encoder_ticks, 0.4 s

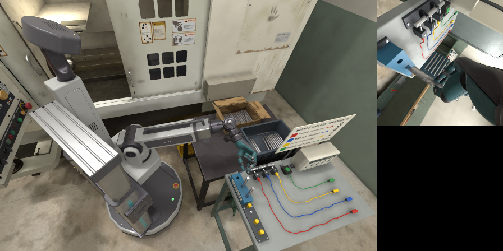R joints 50 104 48 -66 -73 -18, 263 -567 249, -86 -42 -28, 47 -87 -14, 8, tips 15 34 122, 23 57 122, 6 57 123, -7 29 65, -17 31 57. Torso joints 408. Base. Camera -235 -573 1020, 53 38 -76, 62 -79 3
2611,3231,48,1300,1223,1845,8,15,34,122,23,57,122,6,57,123,-7,29,65,-17,31,57,408,0,0,2048

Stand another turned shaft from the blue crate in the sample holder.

2615,3210,41,1287,1241,1858,0,19,58,111,21,45,118,5,47,117,-8,29,64,-16,31,58,408,0,0,2048
